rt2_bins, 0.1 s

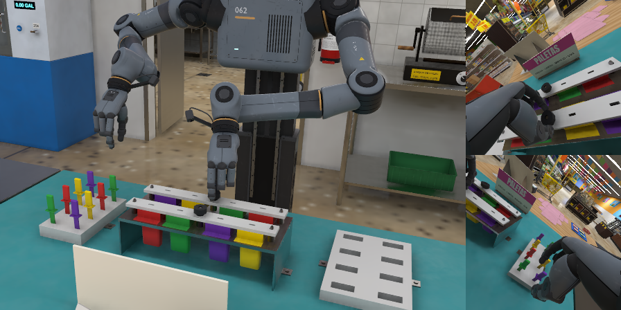R 407 -342 189, 0 0 -100, 100 -10 0, 27, tips 16 16 124, 26 76 125, 6 43 74, -13 40 66. L 551 -10 148, 1 0 -100, -97 -26 -1, 15, tips 17 -24 123, 25 -68 125, 6 -44 75, -13 -41 66. Base. Camera 1538 261 622, -91 -22 -35, -25 97 4

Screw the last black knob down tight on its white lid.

0 128 128 128 128 128 128 184 128 128 128 128 128 128 128 128 128 128 128 128 128 127 128 128 128 126 225 128 127 128 129 130 128 128 128 128 128 128 128 128 128 128
